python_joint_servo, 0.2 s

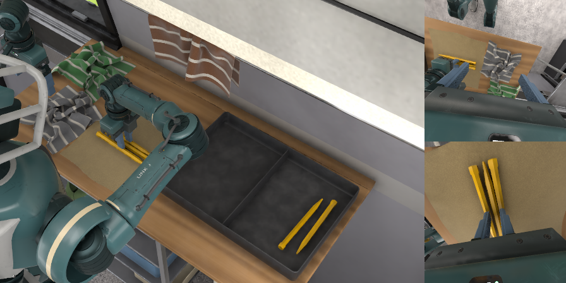R joints 100 4 -107 89 101 -74 -9, 422 50 29, 1 0 -100, 100 0 1, 21. L joints 148 57 -117 123 127 -94 60, 316 230 244, 0 0 -100, 0 100 0, 110. Torso joints 320. Base. Camera -255 -763 1290, 51 38 -78, 60 -80 0
right.servo_j([1.754, 0.077, -1.875, 1.546, 1.763, -1.287, -0.151])
right.gripper.move(0.021)
left.servo_j([2.591, 1.000, -2.044, 2.155, 2.219, -1.649, 1.053])
left.gripper.move(0.110)
torso.move(0.320)
base.move(0.000, 0.000, 0.000)

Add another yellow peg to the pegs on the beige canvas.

right.servo_j([1.774, 0.087, -1.857, 1.555, 1.780, -1.308, -0.145])
right.gripper.move(0.025)
left.servo_j([2.592, 1.000, -2.044, 2.156, 2.219, -1.649, 1.053])
